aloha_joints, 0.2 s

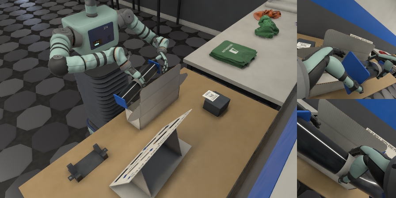R joints 88 54 -80 122 73 -81 124, 474 -52 1006, 1 25 -97, 100 0 1, 59, tips 1 3 103, 19 74 105, 5 76 106. L joints 24 41 -15 121 78 -54 83, 470 94 1035, -1 -93 -36, -100 0 4, 81, tips 14 20 99, 18 -94 102, 3 -94 103. Torso joints 269. Base. Camera 1113 -639 1705, -50 52 -69, 73 69 -1
[0.410, 0.723, -0.269, 2.118, 1.353, -0.943, 1.441, 1.00, 0.014, 0.020, 0.099, 0.018, -0.094, 0.102, 0.003, -0.094, 0.103, 1.541, 0.948, -1.399, 2.122, 1.270, -1.409, 2.168, 0.74, 0.001, 0.003, 0.103, 0.019, 0.074, 0.105, 0.005, 0.076, 0.106, 0.269, 0.000, 0.000, 0.000]

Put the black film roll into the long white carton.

[0.381, 0.768, -0.229, 2.122, 1.397, -0.921, 1.405, 1.00, 0.013, 0.017, 0.100, 0.018, -0.094, 0.101, 0.003, -0.094, 0.103, 1.544, 0.949, -1.398, 2.124, 1.273, -1.411, 2.166, 0.55, 0.011, 0.047, 0.094, 0.017, 0.043, 0.099, 0.004, 0.058, 0.103, 0.269, 0.000, 0.000, 0.000]
